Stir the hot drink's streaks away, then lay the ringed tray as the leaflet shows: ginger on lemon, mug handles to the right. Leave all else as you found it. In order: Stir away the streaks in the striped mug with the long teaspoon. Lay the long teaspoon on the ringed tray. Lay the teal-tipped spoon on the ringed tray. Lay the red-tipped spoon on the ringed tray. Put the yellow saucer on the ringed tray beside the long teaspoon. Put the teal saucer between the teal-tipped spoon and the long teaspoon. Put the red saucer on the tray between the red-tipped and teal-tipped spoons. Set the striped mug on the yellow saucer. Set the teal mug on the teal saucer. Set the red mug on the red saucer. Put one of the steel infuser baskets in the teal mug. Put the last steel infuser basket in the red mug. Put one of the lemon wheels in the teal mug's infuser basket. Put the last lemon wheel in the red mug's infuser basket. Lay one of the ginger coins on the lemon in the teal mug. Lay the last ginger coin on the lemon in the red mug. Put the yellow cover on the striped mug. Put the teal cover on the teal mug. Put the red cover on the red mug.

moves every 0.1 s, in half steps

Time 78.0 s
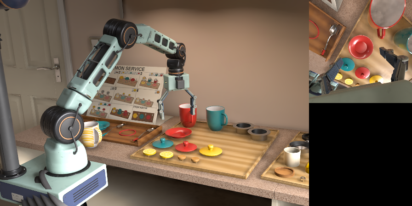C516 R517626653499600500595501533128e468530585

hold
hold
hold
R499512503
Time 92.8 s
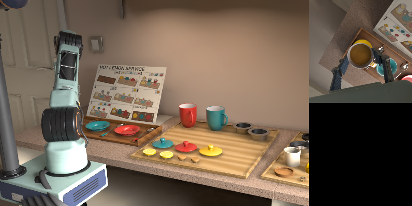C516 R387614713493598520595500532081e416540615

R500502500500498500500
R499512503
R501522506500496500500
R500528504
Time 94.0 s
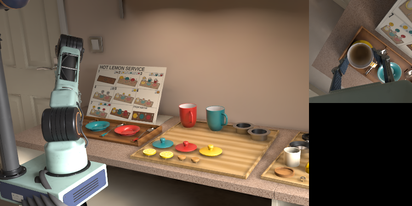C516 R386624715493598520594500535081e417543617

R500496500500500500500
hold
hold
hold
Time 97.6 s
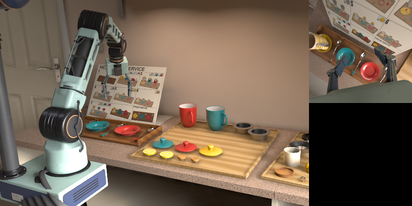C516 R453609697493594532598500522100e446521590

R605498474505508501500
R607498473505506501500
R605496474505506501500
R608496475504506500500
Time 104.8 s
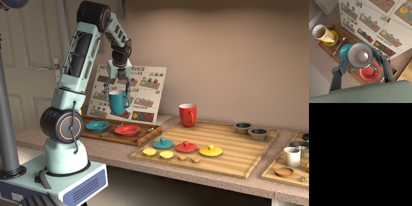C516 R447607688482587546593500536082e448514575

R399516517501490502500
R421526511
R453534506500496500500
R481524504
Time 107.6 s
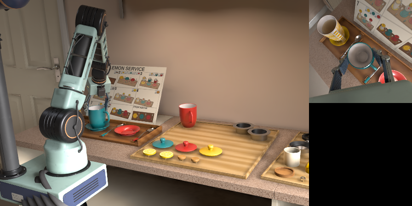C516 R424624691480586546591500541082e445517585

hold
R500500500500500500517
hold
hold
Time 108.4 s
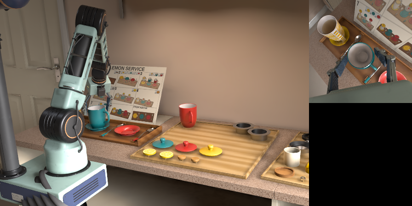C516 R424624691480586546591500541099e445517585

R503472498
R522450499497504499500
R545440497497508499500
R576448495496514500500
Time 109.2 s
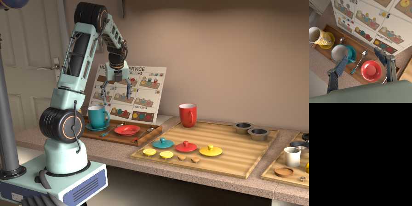C516 R452610689489589544597500525099e447515578

R610494494495522499500
R610494494495520499500
R608496495495520499503
R612496493492522498500
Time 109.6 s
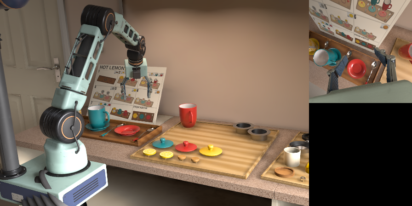C516 R476609688496591541600501509099e452518580

R612494493492522498500
R610494494495520499500
R608494495496520500500
R610494494495522499500
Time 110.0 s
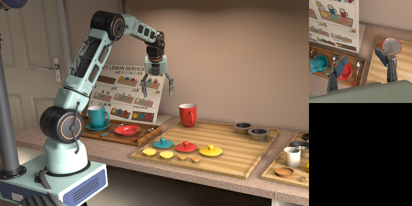C516 R500607686502593536600501493102e459523584

R611494496495522499500
R606494496496520500500
R604496495496520500500
R580504495496516500500
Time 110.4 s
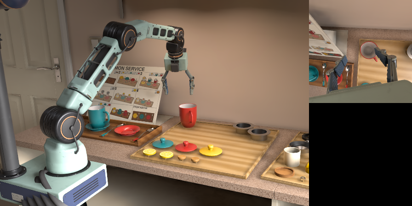C516 R524606684506595532598501478102e468534591

R552512498497510499500
R528510500
R512506500499502498500
R500502500
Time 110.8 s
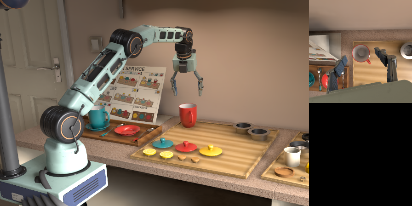C516 R531608683508595530596500473102e472539594

hold
hold
R500500500
hold
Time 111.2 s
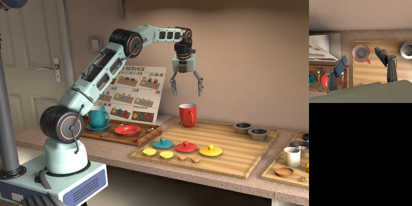C516 R531608684508595530596500473102e472539594

hold
R498514501
R498528504
R498546504
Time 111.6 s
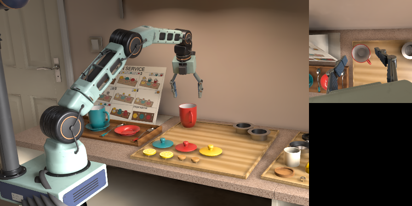C516 R531611684508595530596500473102e472539594

R498558504
R499558503
R500550500
R499536498
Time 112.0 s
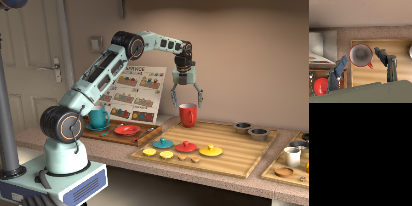C516 R531623684508595530596500473102e473541595

R500526500
R500514500
hold
hold
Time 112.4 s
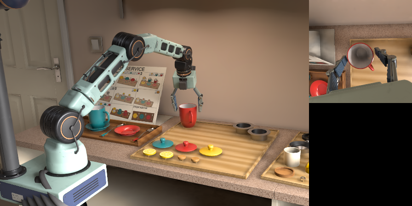C516 R531627684508595530596500473102e473542595

R500498500500500500476
hold
hold
hold
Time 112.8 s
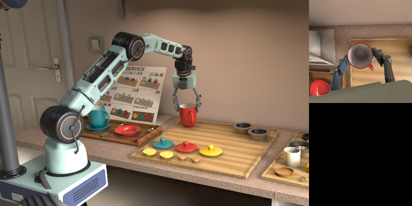C516 R531627684508595530596500473082e473542595

hold
hold
R500500500500500500494
hold
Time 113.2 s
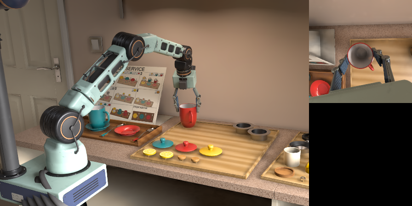C516 R531627684508595530596500473082e473542595

hold
hold
hold
R500484500
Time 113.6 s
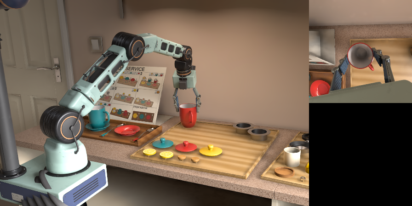C516 R531626684508595530596500473082e473542595

R496468500500498500500
R477448497502490499500
R453446490500482500500
R430456483500474500500
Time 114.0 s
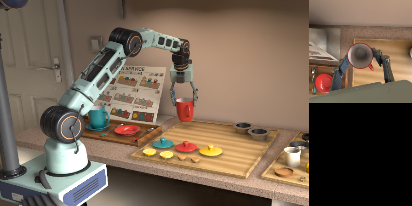C516 R526618684506595531598500480082e471537592

R413478481500468500500
R405490479500464500500
R405494479498464501500
R402496478499462503500
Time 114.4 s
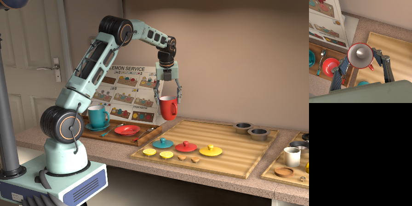C516 R506615680499595531600499506082e464526584

R403496480499462503500
R407496480498464501500
R407496480498464501500
R405496479498464501500
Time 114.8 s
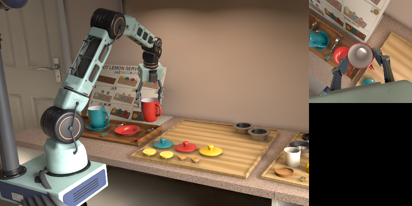C516 R485614676490595529594500533082e459520579

R410496480500466500500
R426498485501472502500
R445498488499478503500
R470498492498488501500
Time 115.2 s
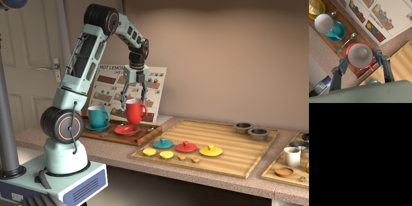C516 R468614672484595526585500553082e455517576

R486498496
R497498499500498500500
R500498500
hold
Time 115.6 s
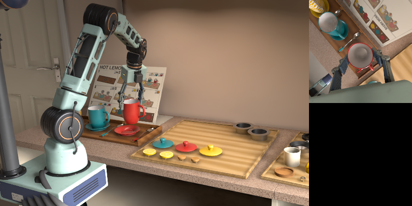C516 R466614672483595526584500555082e454516576

hold
R493504495
R483512491
R474522487
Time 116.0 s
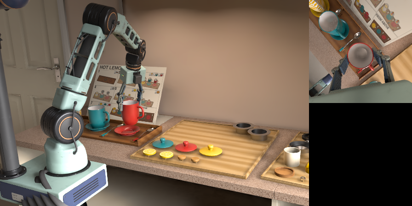C516 R465616671483595526584500555082e453516575

R471530487
R481530490
R493528495
R499522498
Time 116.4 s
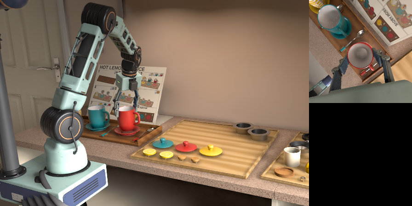C516 R461622669483595526584500555082e453516575

R500518500
hold
R502502499
hold
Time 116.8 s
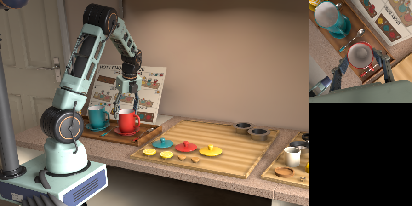C516 R461624669483595526584500555082e454517576

hold
hold
R500502500500500500517
hold
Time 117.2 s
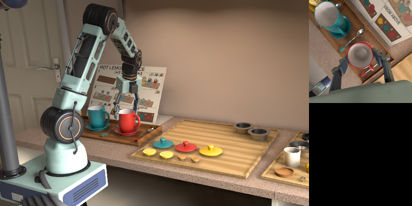C516 R461625669483595526584500555084e454517576

hold
hold
hold
hold
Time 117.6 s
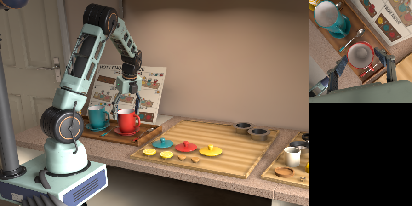C516 R461625669483595526584500555099e454517576

R500482500
R503464498
R520448495496498498500
R542446489493494495500
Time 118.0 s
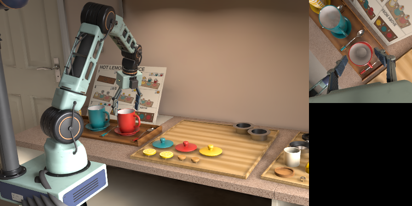C516 R462618669484595525583500555099e452515574

R572462484489490493500e522510501
R595482477485486490503
R606502476484484488503
R605508474483484487500
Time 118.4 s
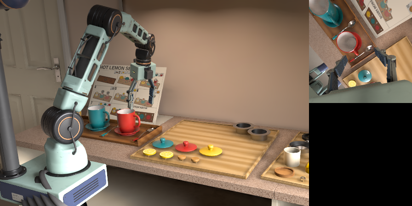C516 R481613664489598514578500563102e458519576

R607512473484484484500
R608512475484484484500
R606510476487486485500
R608510475486486483500
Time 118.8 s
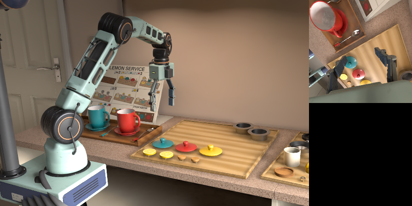C516 R505615658498600501570500572102e466526581

R605510474486484483500
R604512477487484482503
R608512475487484482500
R609510474487484482500
